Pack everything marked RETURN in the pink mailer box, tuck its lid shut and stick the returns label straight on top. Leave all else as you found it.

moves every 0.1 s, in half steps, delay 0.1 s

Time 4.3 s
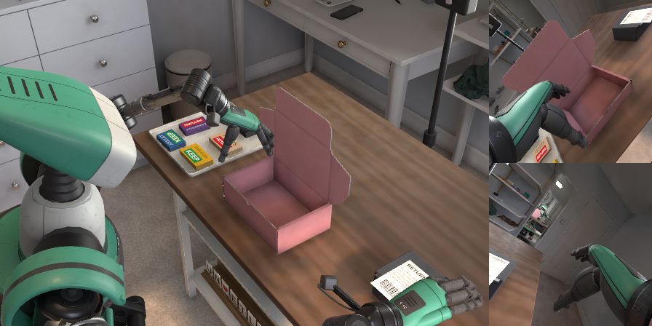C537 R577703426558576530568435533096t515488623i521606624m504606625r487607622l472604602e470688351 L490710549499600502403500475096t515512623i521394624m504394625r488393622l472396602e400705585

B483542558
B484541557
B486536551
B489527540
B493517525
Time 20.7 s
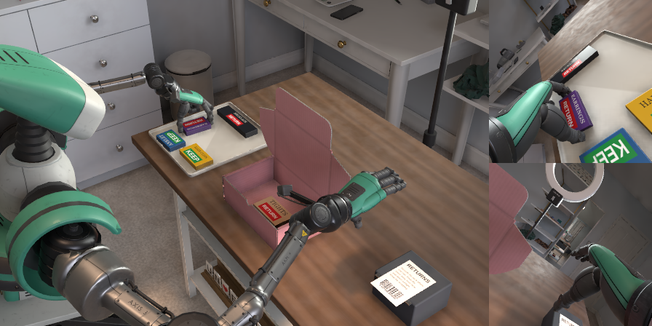C537 R562702489550576542558435548096t515488623i521606624m504606625r487607622l472604602e476688387 L454753642500600500413500451085t515502624i524401626m506404625r490460566l478461559e354706600

Lt501489501i500504501m500502501r500499498l501499498
Lt501485501i500506501m500504501r500500497
Lt500488501m500506501l501499497
Li500506500m500507500r500500497
Lr500500497l500500498
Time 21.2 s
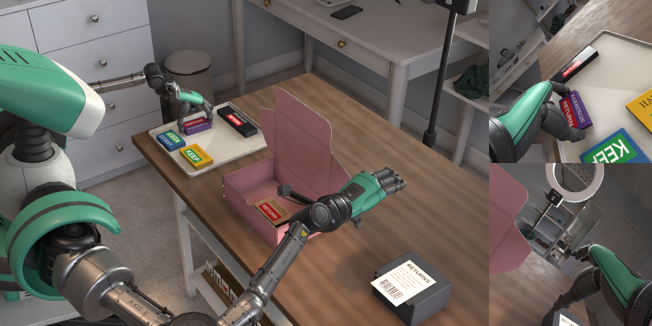C537 R562702489550576542558434548096t515488623i521606624m504606625r487607622l472604602e476688387 L454753642501600500413501451080t515499625i524403626m506404625r490460563l479460556e354705600

Lr500500497l500500498
hold
L500496500i499504501r500499497l500499498
L500468500
L502436496
L508422481r500499498l500499498
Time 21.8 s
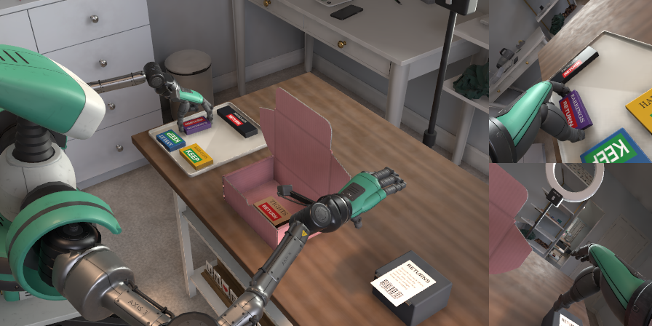C537 R562702489550576542558435548096t515488623i521606624m504606625r487607622l472604602e476688387 L454748642500600500413500451080t515499625i523404626m506404625r490459559l478459553e354704600

L518428459
L530448434500498500500
L539468415i500505501r500499499l500500499e524506502
L542476407500498500500e532514501
L544476405500498500500e542520500
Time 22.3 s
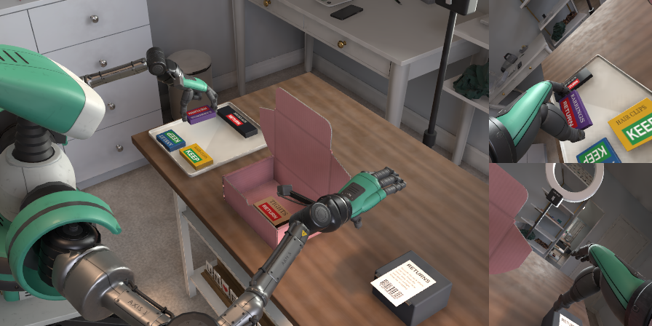C537 R562702489550576542558435548096t515488623i521606624m504606625r487607622l472604602e476688387 L461734626500600500413500450080t515499625i523404626m506404625r490458557l478458551e359704601

L545478403500498500500
L542476405500498500500
L542476405500498500500
L544478405498498500500
L546480406498498500500
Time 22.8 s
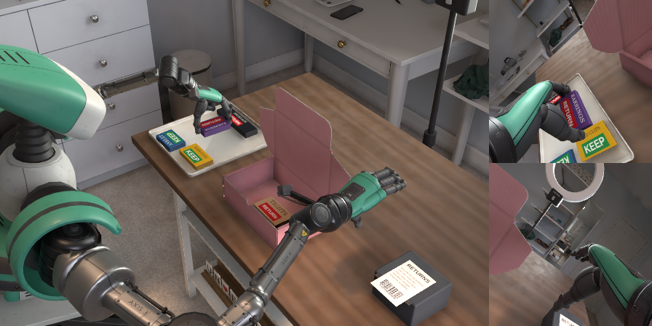C537 R562702489550576542558435548096t515488623i521606624m504606625r487607622l472604602e476688387 L473728600500600500414501448080t515499625i524404626m506404625r490458556l478458551e375711599

L548484406
L552488408500498500500
L554490410
L556492411
L558496411500500500500
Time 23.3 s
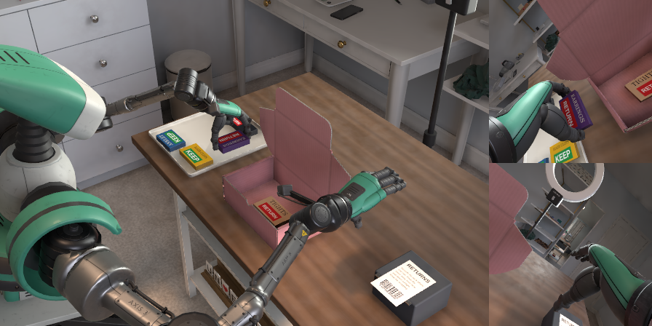C537 R562702489550576542558435548096t515488623i521606624m504606625r487607622l472604602e476688387 L487725575500600500415500447080t515499625i524404626m506404625r490458556l478458551e398714591

L560498411t499489500r500499499e578494455
L560498411500498500500e577490450
L560498413e573490446
L558502415e565490441
L551516424e549496446
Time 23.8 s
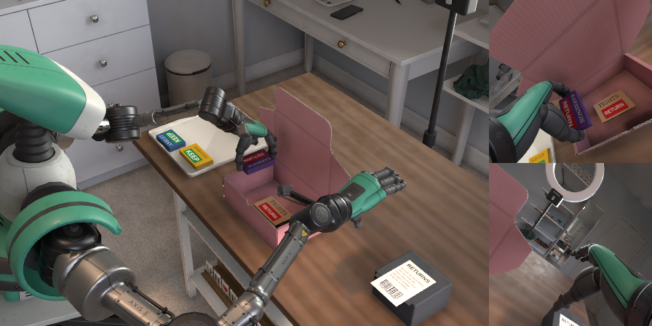C537 R562702489550576542558435548096t515488623i521606624m504606625r487607622l472604602e476688387 L504725551499600500416500446080t514499624i524404626m506404625r490457556l478458551e418712576

L539534439e531496463
L521556466e508510483
L507568491e490524497
L500574502e482532500
L498570502e482528500
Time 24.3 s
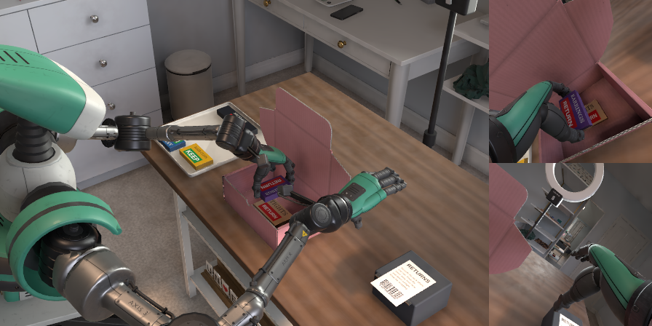C537 R562702489550576542558435548096t515488623i521606624m504606625r487607622l472604602e476688387 L511738541500600500416500446080t514499624i524404626m506404625r490457556l478458551e421715571

L498552500
L498534500
L500516500
Lt501488501
hold
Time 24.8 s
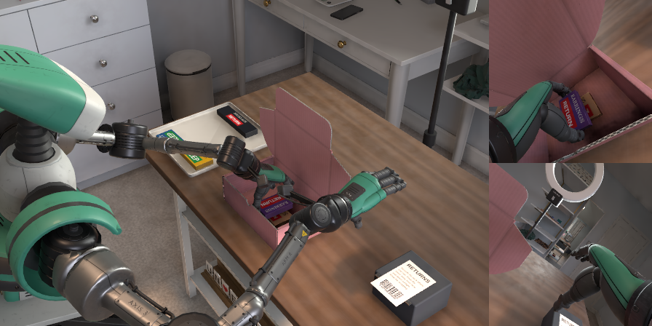C537 R562702489550576542558435548096t515488623i521606624m504606625r487607622l472604602e476688387 L511749541500600500416500446080t514499624i524404626m506404625r490457556l478458551e419718571

hold
Lt500494500i500502500m500503500
Lt499500500i500501500m500501500
Lt500501500i500499500m500499500
Lt500501500i500498500m500498500
Lt500501500i500497500m500497500
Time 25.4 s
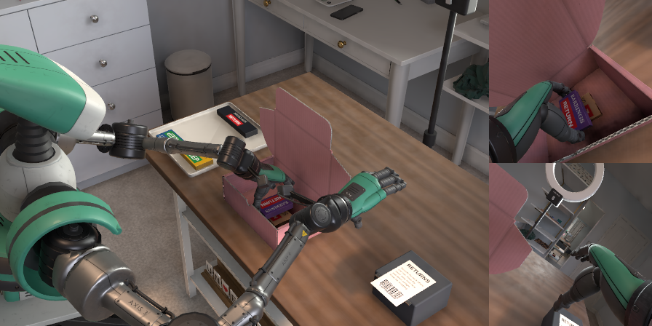C537 R562702489550576542558435548096t515488623i521606624m504606625r487607622l472604602e476688387 L511749541500600500416500446083t514501624i524403626m506403625r490457556l478458551e419718571

Lt500502500i500497500m500497500
Lt500508500i500494499m500494500r500502504l501501503
Li500496499m500496500l500501503
Li500499500m500498500r500502507l501502506
hold
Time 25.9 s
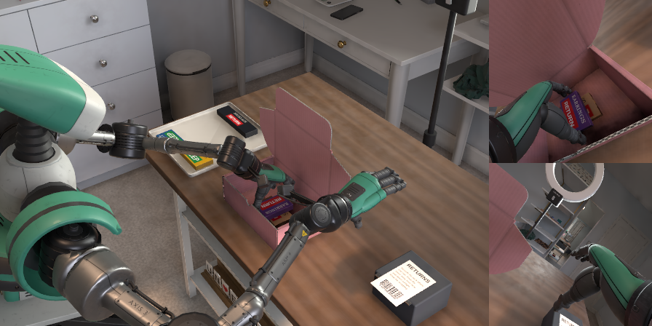C537 R562702489550576542558435548096t515488623i521606624m504606625r487607622l472604602e476688387 L511749541500600500416500446096t514509624i524396625m506397625r490459559l478459554e419718571

L498478500l500500503
L498442500r500500502l500500502
L500416500r500500502l500500502
L498410500r500500502
L486422517t501493500i500504500m500506500r500500502
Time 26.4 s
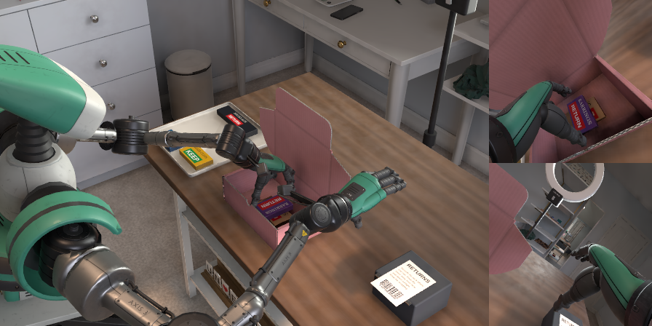C537 R562702489550576542558434548096t515488623i521606624m504606625r487607622l472604602e476688387 L511736541500600500416500446096t514509624i524397625m506397625r490459565l478461559e422713571

L468446547t501488500i500510500m500512500e481480538
L449470574t500488500i500511500m500512500e455494558
L440488587t500488500i500510500m500512500e437506561
L438498591t500493500i500511500m500511500e429510558
L438500589t500493500m500505500e423504556
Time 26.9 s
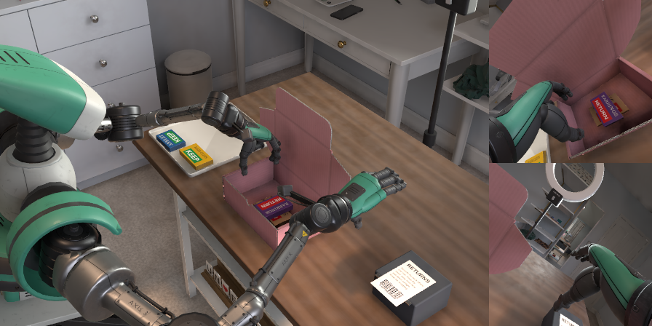C537 R562702489550576542558434548096t515488623i521606624m504606625r487607622l472604602e476688387 L500725557500600500416500446067t515494624i524411626m506412625r490459566l478461559e409712585

L440502589i500503500m500504500
L444500591t500498500m500501500
L450504596t500494500i500502500m500504500r500500498l501500499
L459508601t500499500i500501500m500501500r499500500l501500500
L473512604t500495500i500503500m500503500r500500499
